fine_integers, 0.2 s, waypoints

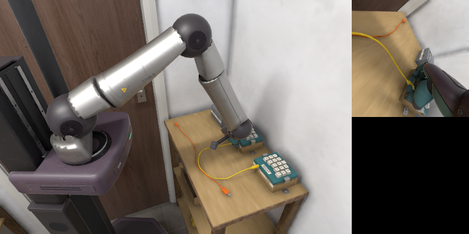R 525 281 841, 36 16 -92, -41 91 0, 1, tips 19 35 106, 19 57 108, 6 45 64, -10 42 57, -22 41 52. Base. Camera 370 -412 1508, -10 80 -60, 100 7 -7
52505,28071,84050,-5746,26849,1134,115,1871,3478,10625,1876,5720,10778,632,4465,6418,-1001,4216,5720,-2211,4092,5155,0,0,0

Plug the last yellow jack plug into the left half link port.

52572,28075,84069,-5644,26908,1011,0,1839,4485,10140,2032,4764,10165,632,4465,6319,-1011,4218,5719,-2184,4093,5141,-38,12,2
